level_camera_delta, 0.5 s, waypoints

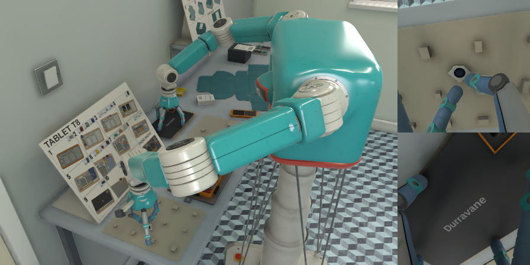R -134 815 1272, 0 100 -1, 89 0 -45, 107, tips 0 -60 124, 88 0 115, 0 60 124, -88 0 115. L -169 798 702, 1 100 0, -97 1 -23, 8, tips 0 11 123, 96 0 108, 0 -11 123, -96 0 108. Base. Camera 837, -1 57 82, 100 1 0

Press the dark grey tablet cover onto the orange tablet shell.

R525463472500499500485t500508501i495500504m500486501r509500505 L500500500500500500501t500500500i499500501m500500500r499500500
